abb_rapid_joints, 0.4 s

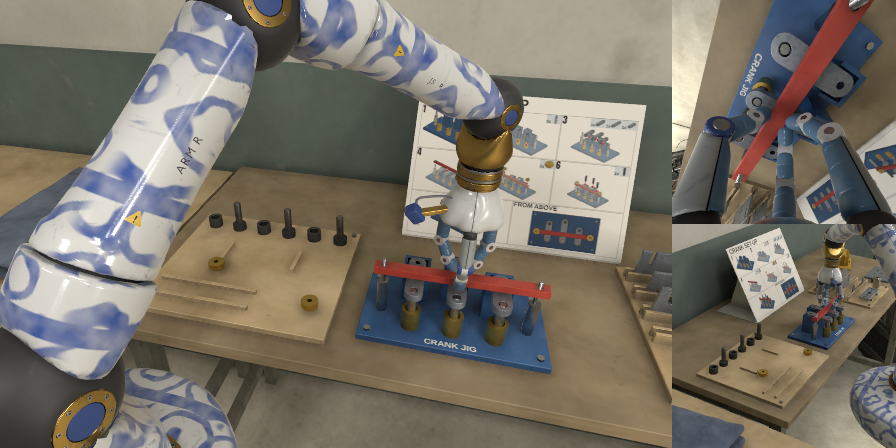R joints 18 41 -30 84 22 61 -53, 478 -321 95, -1 0 -100, 100 1 -1, 13, tips 0 -24 149, 7 6 148, -7 6 148. Torso joints 513. Base. Camera -106 -269 537, 81 20 -54, 24 -97 0
MoveAbsJ [17.8,41.1,-30.1,84.0,21.7,61.4,-52.8], vmax, fine, tool0;
g_MoveTo 13.1;
Set_thumb [0.0,-24.3,148.8];
Set_index [7.2,6.4,147.5];
Set_middle [-7.4,6.4,148.0];
Set_torso [513.3];
Set_base [0.0,0.0,0.0];

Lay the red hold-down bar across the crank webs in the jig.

MoveAbsJ [18.0,41.7,-29.7,84.3,22.0,60.5,-53.0], vmax, fine, tool0;
g_MoveTo 0.0;
Set_thumb [0.0,-8.8,142.3];
Set_index [3.5,-4.1,143.5];
Set_middle [-5.2,-3.1,144.9];
Set_base [0.0,0.2,0.0];
